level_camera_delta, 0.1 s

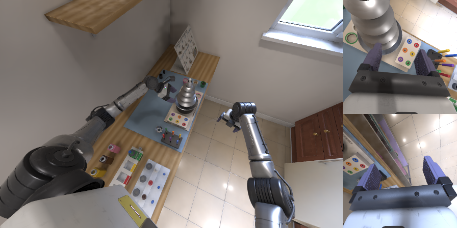R 335 632 266, 0 100 0, 77 0 -64, 94. L 13 605 455, 75 65 -6, -9 0 -100, 74. Base. Camera 1662, 0 88 47, 100 0 0

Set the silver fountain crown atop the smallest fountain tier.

R500500500 L478541470501504513500 B500500500
